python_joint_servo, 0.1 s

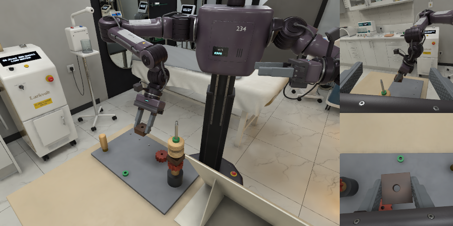R joints 93 68 -105 131 -73 -40 -11, 452 -281 986, 51 -18 -84, -34 -94 -1, 45. L joints 43 62 -29 113 -43 48 -124, 449 83 1259, -4 -100 -7, -98 6 -21, 110. Torso joints 786. Base. Camera 1015 -24 1448, -81 -21 -54, -26 97 1
right.servo_j([1.628, 1.189, -1.837, 2.279, -1.279, -0.690, -0.197])
right.gripper.move(0.045)
left.servo_j([0.752, 1.089, -0.504, 1.979, -0.748, 0.829, -2.163])
left.gripper.move(0.110)
torso.move(0.786)
base.move(0.000, 0.000, 0.000)

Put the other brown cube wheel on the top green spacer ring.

right.servo_j([1.846, 1.071, -1.875, 2.297, -1.431, -0.520, 0.000])
right.gripper.move(0.035)
left.servo_j([0.750, 1.091, -0.502, 1.981, -0.747, 0.829, -2.161])
